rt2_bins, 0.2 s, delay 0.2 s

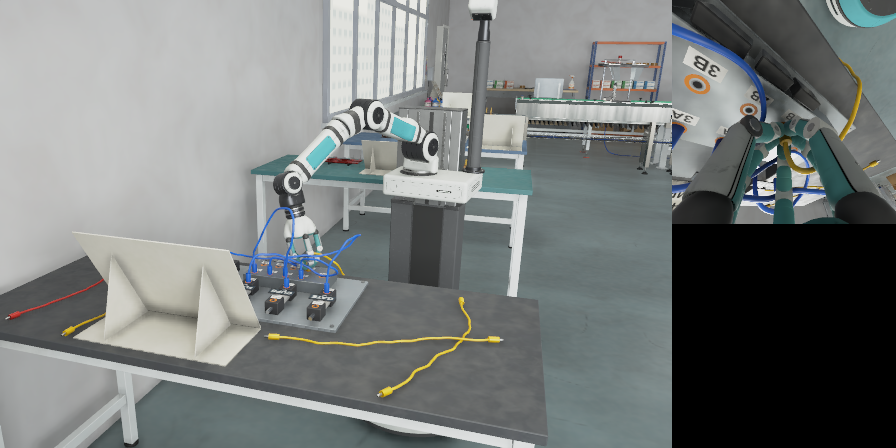R 731 -130 887, 3 29 -96, 8 95 29, 9, tips 0 -10 144, 11 -4 146, 9 10 145, -8 11 146, -11 -3 146. Base. Camera 2155 642 1499, -87 -41 -29, -43 90 1

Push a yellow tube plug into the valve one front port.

0 127 127 126 128 128 128 241 128 122 132 134 126 134 132 133 133 124 133 133 121 126 134 128 128 128
